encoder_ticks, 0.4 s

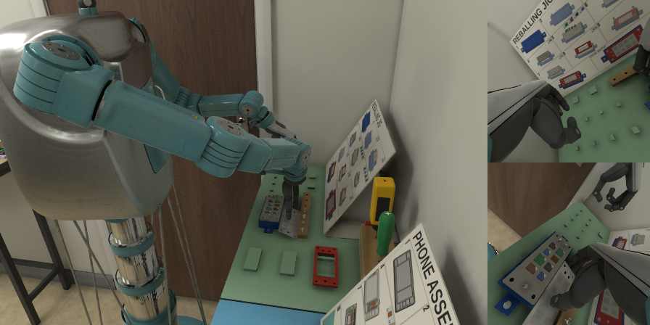R joints 61 -2 -92 46 78 -48 -28, 464 44 26, -6 -23 -97, 25 94 -24, 64, tips 15 7 125, 21 86 125, 4 86 125. L joints 16 35 -26 101 19 -65 31, 480 272 87, 1 -1 -100, -100 0 -1, 8, tips 18 -31 106, 18 -64 108, 6 -43 74. Torso joints 459. Base. Camera 328 -820 624, 1 89 -45, 100 -4 -6
2742,2026,1003,2575,2938,1507,1729,64,15,7,125,21,86,125,4,86,125,2230,2445,1753,3201,2268,1314,2403,8,18,-31,106,18,-64,108,6,-43,74,459,0,0,2048

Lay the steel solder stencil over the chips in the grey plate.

2742,2084,997,2655,2919,1507,1761,65,15,6,125,21,87,125,4,86,125,2230,2444,1753,3201,2268,1313,2404,8,18,-30,106,17,-64,108,6,-43,74,459,0,0,2048
